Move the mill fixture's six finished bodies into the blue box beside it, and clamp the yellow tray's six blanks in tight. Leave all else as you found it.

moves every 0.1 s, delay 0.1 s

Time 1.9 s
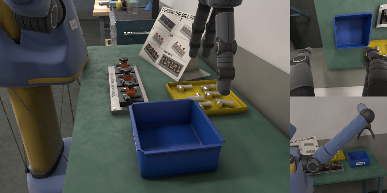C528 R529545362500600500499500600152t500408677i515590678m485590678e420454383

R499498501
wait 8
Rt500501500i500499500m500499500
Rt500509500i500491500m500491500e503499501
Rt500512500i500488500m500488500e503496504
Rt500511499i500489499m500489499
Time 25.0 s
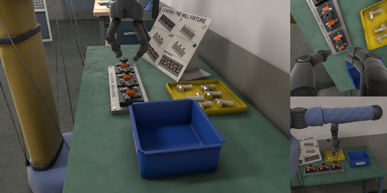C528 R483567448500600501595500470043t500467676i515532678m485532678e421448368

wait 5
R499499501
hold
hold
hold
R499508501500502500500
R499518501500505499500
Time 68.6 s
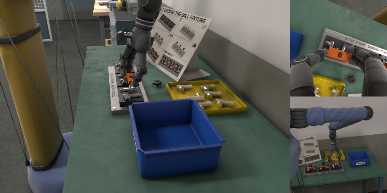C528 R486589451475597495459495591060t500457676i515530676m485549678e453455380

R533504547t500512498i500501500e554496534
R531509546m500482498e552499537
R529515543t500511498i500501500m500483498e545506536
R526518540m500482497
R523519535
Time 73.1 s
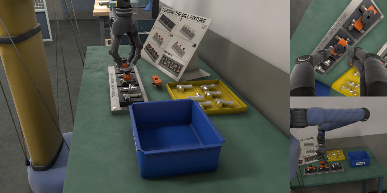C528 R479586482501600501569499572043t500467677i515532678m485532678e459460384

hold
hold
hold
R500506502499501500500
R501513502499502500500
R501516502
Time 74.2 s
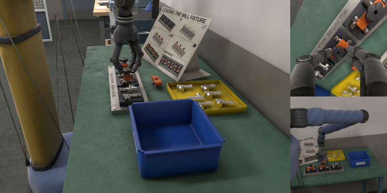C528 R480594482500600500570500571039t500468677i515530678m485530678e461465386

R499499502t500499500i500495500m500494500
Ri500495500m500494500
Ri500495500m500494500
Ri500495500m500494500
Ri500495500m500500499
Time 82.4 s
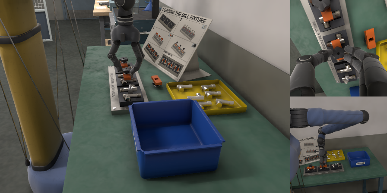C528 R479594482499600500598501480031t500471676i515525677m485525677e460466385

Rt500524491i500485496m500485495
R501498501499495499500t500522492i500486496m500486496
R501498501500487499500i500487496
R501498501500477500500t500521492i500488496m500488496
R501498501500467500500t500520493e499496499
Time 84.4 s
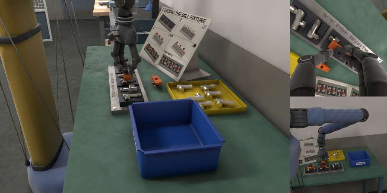C528 R479594482500600500425500567028t500473676i515524677m485524677e462462386

R499498502500450499500
R499498502500450500500e499496498
R499498502500450500500
R499498502500450500500e498496497
R499498502501451499500
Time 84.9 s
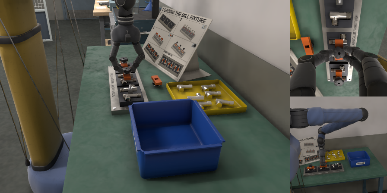C528 R480594482500600499402500482028t500474676i515524677m485525678e464461387

R499498502501451499500e495496497
R499498501500451500500
R499498501500451500500
R499498501500451500500e497497497
R499498500500451499500
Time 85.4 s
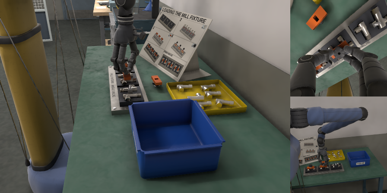C528 R479594482500600500453499412028t500474676i515524677m485525678e465460387

R499498500501451499500e495495497
R500498500501451500500
R500498500500451500500
R500498500500454500500
R500498501500459500500t500516494i500490496m500489496e498496498
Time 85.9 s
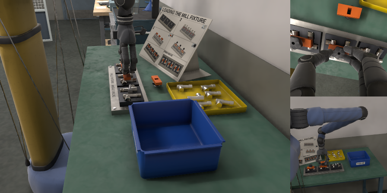C528 R479594482500600500540500408028t500473676i515523677m485524677e465459387

R500498501500470500500t500507498i500496499m500495499
R501498501500480500500t500499500i500501500m500501500
R500498501500493500500t500498500i500502500m500502500
R500499501500505499500t500498500i500503500m500504500
R499499501500519499500t500498500i500504500m500504500
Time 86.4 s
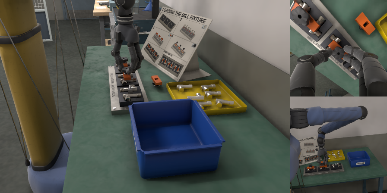C528 R479594482500600500578500437032t500470677i515524677m485525678e466458388

R499499501500531500500t500497499i500506500m500505500e495499496
R499498501500541500500t500497499m500504500
R499498501500546500500t500498500i500504501
R498499501500548500500
R499499501500549500500e495501498
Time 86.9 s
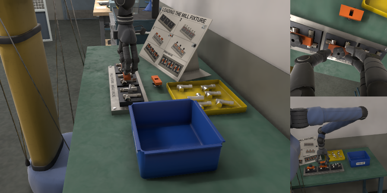C528 R480594482500600500531500405042t500466676i515531677m485531678e465459387

R499499501500549500500t500501500
R499499502500548500500
R499499501500548500500e495501498
R499498501499548500500
R499498501499549500500
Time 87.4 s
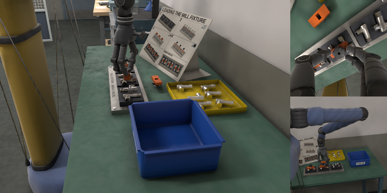C528 R479594482500600500445500416043t500466676i515532678m485532678e464460387

R499499502500549500500
R499499501500548500500e493502496
R499499501500548500500
R499499501500548500500
R499499501500549500500e495500497
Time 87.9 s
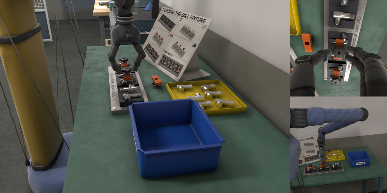C528 R480594482500600500400500490043t500466676i515532678m485532678e463461386

R499498501500549500500
R499498502499548500500
R499498501499548501500
R500499501500548500500e494501496
R499499501500549500500
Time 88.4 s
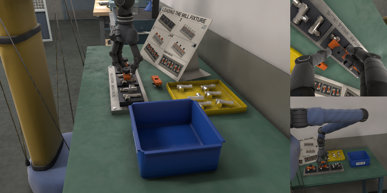C528 R480594482500600500430500571043t500466676i515532678m485532678e462462386

R498499501500549500500
R498499501500549500500e495501498
R499498501500548500500
R500498501500548500500
R499499501500548501500e494502497
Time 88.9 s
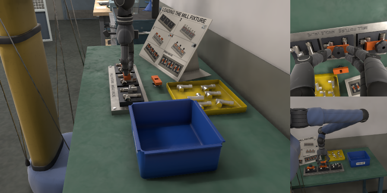C528 R479594482500600500512500599043t500466676i515532678m485532678e461463386

R499499501500549500500
R499498501499549500500
R499499501499548500500e497500497
R499499502500548500500
R499499502500547500500
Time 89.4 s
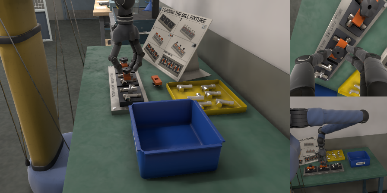C528 R480594482500600500584500553043t500466676i515532678m485532678e461465386

R499499501500543500500e494502497
R499498501500535500500t500506500i500494500m500495500
R499498501500525500500t500505500i500496500m500497500
R499499501500515500500t500505499i500496499m500496500
R500499501500507500500t500511496i500493497m500493498
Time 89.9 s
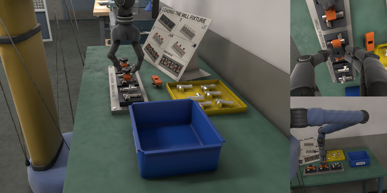C528 R479594482500600500599500486037t500469677i515529678m485529678e460466385

Rt500517494i500488496m500488497
R500498502t500517494m500490497
Rt500519494i500489498m500490497
R501498502500497500500m500490497
R501498502500489499500
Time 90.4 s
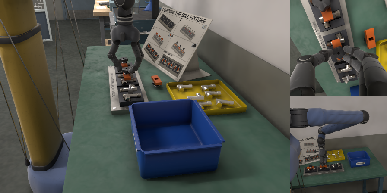C528 R479594482500600500598500480029t500472676i515523676m485523676e460466385

R501498502500479499500e498497499
R500498502500468500500
R501498502500460500500
R501498502500454500500e500495499
R500498502500451499500
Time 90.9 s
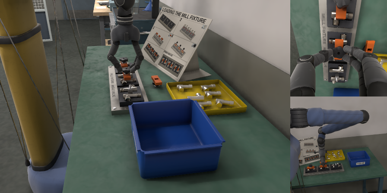C528 R479594482500600500597500522028t500472676i515523677m485523676e460465385

R501498502500449499500
R500498502500449500500e498497498
R500498502500450500500
R500498502500450500500
R500498502500450500500e499496498
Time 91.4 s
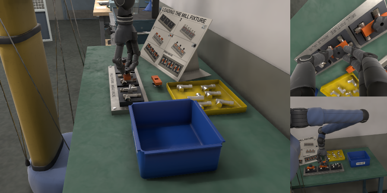C528 R479594482500600500544500590028t500472676i515523677m485523677e461464385

R500498502500450499500
R500498502500450499500i500489496
R500498502500449500500e499497499
R500498502500449500500
R500498502500450499500e499495499
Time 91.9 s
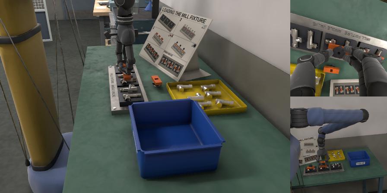C528 R479594482500600500457500590028t500473676i515524677m485523677e462463386

R499498502500450499500
R499498502500449500500
R499498502500450500500e498497498
R499498502500451500500
R499498502500451500500
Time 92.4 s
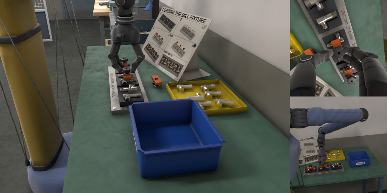C528 R479594482500600500402500521028t500473676i515524677m485524677e463461386

R499498501500450500500e497497497
R499498501501451499500i500487496m500489497
R499498501501451499500e495496498
R499498501500451500500
R500498501500451500500
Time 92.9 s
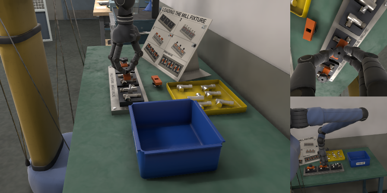C528 R479594482500600500423500436028t500473676i515524677m485524677e464460387

R500498501500451500500e497497497
R500498500500451499500
R500498500501451499500e495495498
R500498500501451500500
R500498500500451500500
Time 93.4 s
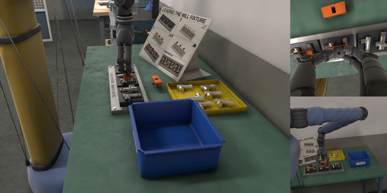C528 R479593482500600500502500400028t500473676i515524677m485524677e465459387

R501498501500454499500e496498497
R501498501500458499500t500517494i500488496
R501498501500467500500t500508497i500494498m500495498
R501498501500478500500t500499500i500501500m500501500e497497497
Rt500499500i500502500m500502500
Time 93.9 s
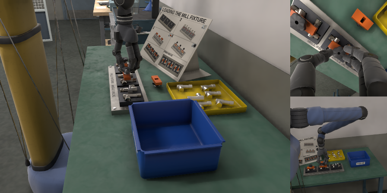C528 R479593482500600499572500431029t500472676i515524677m485524677e466458388

R500498501500503500500t500498500i500503500m500503500
R500499501500516500500t500498499i500504500m500504500
R499499501500529500500t500498499i500504500m500504500
R499499501500539500500e494501496
R499498501500546500500t500499500
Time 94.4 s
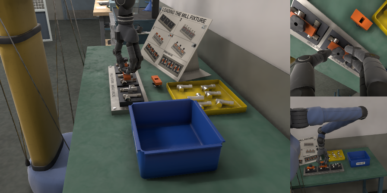C528 R480593482500600500563500422038t500468676i515528677m485528677e466458387

R499498501500548500500i500502501m500502501
R498499501500548500500t500499501i500502501e493501496
R498499501499548500500i500502501m500502501
R499499502499549500500
R499499502500549500500i500501500m500501500e493503496
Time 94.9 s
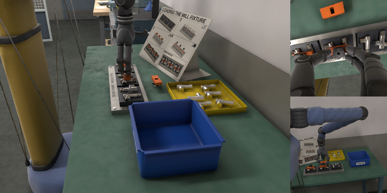C528 R479593482500600500482500402042t500466676i515531678m485531678e465459387

R499498501500549500500
R499498501500548500500
R499499501499548500500e496502497
R499499501499548500500
R499499502499549500500e497500497
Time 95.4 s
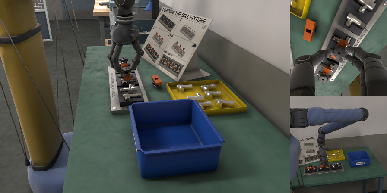C528 R479593482500600500412500453043t500466677i515532678m485532678e463461386

R499499501500549500500
R500498501500548500500
R499499501500548500500e495501497
R499499501499549500500
R499498501499549500500
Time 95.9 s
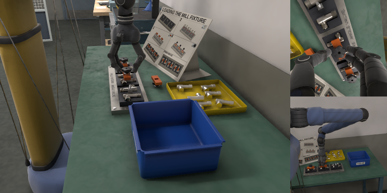C528 R480593482500600500408500539043t500466677i515532678m485532678e462461386

R499498502500548500500e495500497
R498499501500548500500
R499499501500548500500
R499499501500549500500
R499499501500549500500e495500497
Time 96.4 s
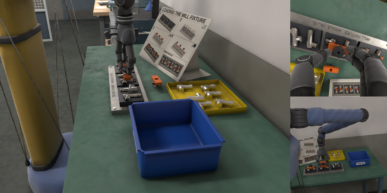C528 R480593482500600500472500596043t500466677i515532678m485532678e462463386

R499498501500549500500
R499498501500548500500
R499499501500548501500
R499499501500548501500e496501499
R499499501499548500500
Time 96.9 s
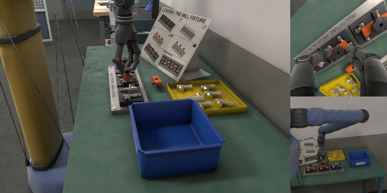C528 R479593482500600500558500582043t500466677i515532678m485532678e460464385

R499499502499549500500
R499498502500548500500e495501498
R499498501500543500500
R499498500500537500500t500504500i500496500m500496500
R498499501500527500500t500511500i500489500m500489500
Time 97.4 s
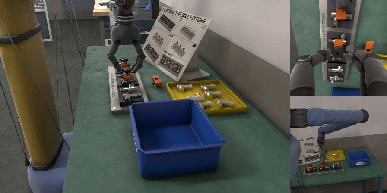C528 R480593482500600500600500510043t500466677i515532678m485532678e461465385

R499499501500518500500t500505499i500496499m500496499
Rt500510497i500494498m500494498
Rt500516493i500492496m500491496
R501499502500500499500t500517493i500490496m500490496
R501498502t500519494i500488497m500488497
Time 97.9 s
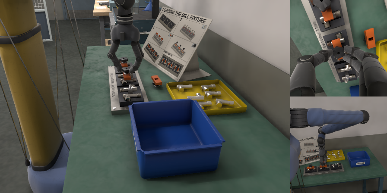C528 R479593482500600500598500480030t500472676i515524677m485524677e460466385

Rt500519494
R501498502500498500500
R501498502500491500500e499496499
R501498502500482500500
R501498502500470500500
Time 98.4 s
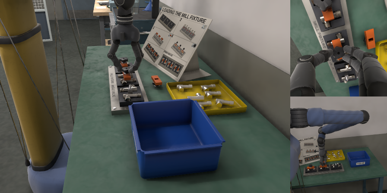C528 R479594482500600500599500485028t500472676i515523677m485523677e460465385

R501498502500461499500
R500498502500454499500e498496498
R500498502500451500500
R501498502500450500500
R501498502500450500500e499497499
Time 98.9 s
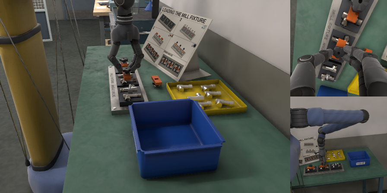C528 R479593482500600500586500552028t500472676i515523677m485523677e461464385

R500498502500450499500
R500498502500449499500e497496497
R500498502500449500500
R500498502500450500500
R500498502500450500500e498496497
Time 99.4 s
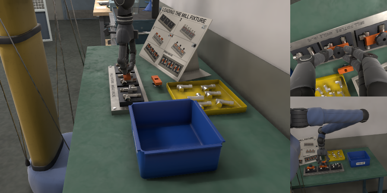C528 R479593482500600500512500599028t500472676i515523677m485523677e461463386

R500498502500450500500
R500498502500450500500e499496498
R500498502500450499500
R499498502500450499500e498496498
R499498502500450500500
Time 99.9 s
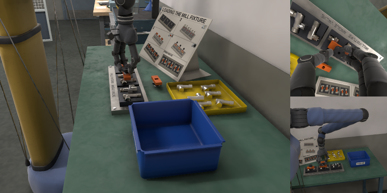C528 R479593482500600500430500571028t500473676i515524677m485523677e462462386

R499498502500450500500
R499498502500451500500e497498497
R499498501500451499500
R499498501500451499500e497496498
R499498501500451500500t500517494i500487496m500487496
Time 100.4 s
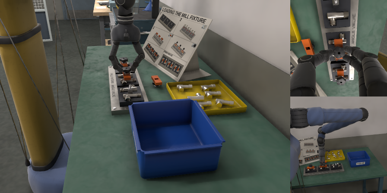C528 R479593482500600500401500488028t500473676i515524677m485524677e463461386

R499498501500451500500
R500498501500451500500e497496496
R500498501501451499500
R500498501501451499500e496495498
R500498500500451500500
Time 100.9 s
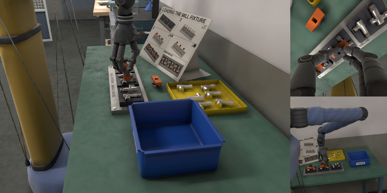C528 R479593482500600500447500415028t500473676i515524677m485524678e464460387

R500498501500450500500
R500498501500451500500e496497496
R500498500501451499500
R501498501501453499500e496495498
R501498501500457500500
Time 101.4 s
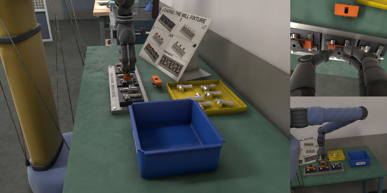C528 R479593482500600500534500406028t500473676i515524677m485523677e465458387

R501498501500465500500t500510497i500493498m500493498
R501498501500476500500t500501500i500499500m500499500
R501498501500488500500t500499500i500501500m500502500
R500499502500500500500t500498500i500503500m500503500
R500499502500513499500t500498499i500504500m500504500
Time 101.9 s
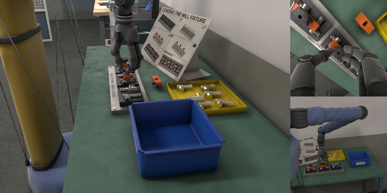C528 R479593482500600499578500438031t500470677i515524678m485524678e466457388

R499499501500527499500t500497499i500506500m500507500
R499498501500538500500t500496499i500505500e494499495
R499498501500545500500t500497500i500504500
R499498501500548500500t500500501
R498499501500548500500e493502496
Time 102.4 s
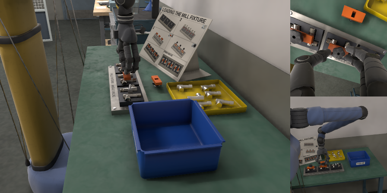C528 R480593482500600500537500407043t500465676i515531678m485531678e465458387

R499499501500548500500
R499499501500549500500
R499499501499549500500e496503497
R499499501499549500500
R499498502500549500500e495501498
